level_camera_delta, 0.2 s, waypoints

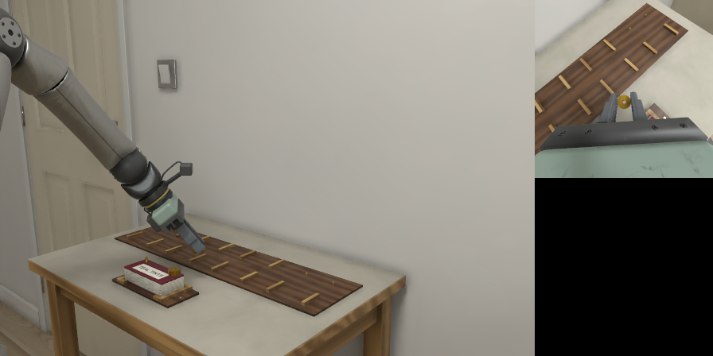R -152 384 1045, 59 80 10, 16 1 -99, 23. Base. Camera 466, 0 22 97, 100 1 0

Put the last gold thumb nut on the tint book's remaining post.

R444500504499496500477 B500500500
